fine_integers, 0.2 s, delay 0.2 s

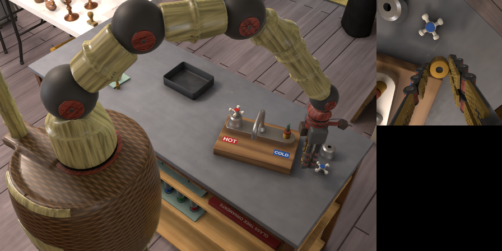R 534 -454 90, 0 1 -100, -84 -55 0, 34. Base. Camera -400 -636 1178, 57 40 -72, 54 -84 -4
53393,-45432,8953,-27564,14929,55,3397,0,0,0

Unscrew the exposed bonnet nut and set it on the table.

52762,-46267,3019,-27151,15849,16,2831,-10,1,-3
